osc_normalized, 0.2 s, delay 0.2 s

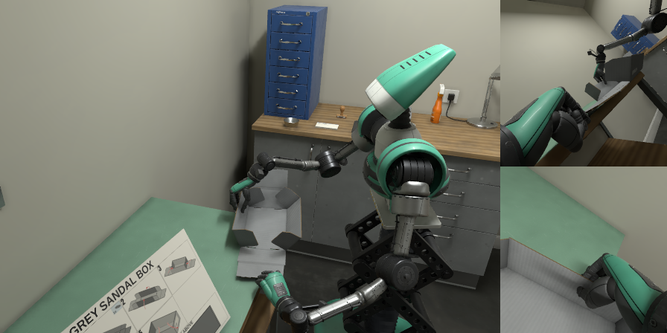R 580 -50 56, -5 23 -97, 100 1 -5, 0, tips 14 38 123, 20 50 125, 3 49 124, -12 48 122, -29 50 110. L 454 301 5, 42 -70 -58, -29 51 -81, 0, tips 21 -44 80, 18 -43 123, 7 -43 75, -10 -41 66, -22 -39 60. Base. Camera 438 1374 926, 7 -90 -43, -100 -8 2

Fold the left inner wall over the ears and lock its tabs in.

[0.000, 0.000, 0.000, 0.000, 0.000, 0.000, 1.00, 0.000, 0.000, 0.000, 0.000, 0.000, 0.000, 0.000, 0.000, 0.000, 0.000, 0.000, 0.000, 0.000, 0.000, 0.000, -0.009, -0.076, 0.191, 0.116, 0.093, 0.143, 1.00, 0.000, 0.000, 0.000, -0.005, -0.011, 0.004, 0.000, 0.000, 0.000, 0.000, 0.000, 0.000, 0.000, 0.000, 0.000, 0.000, -0.001, -0.001]
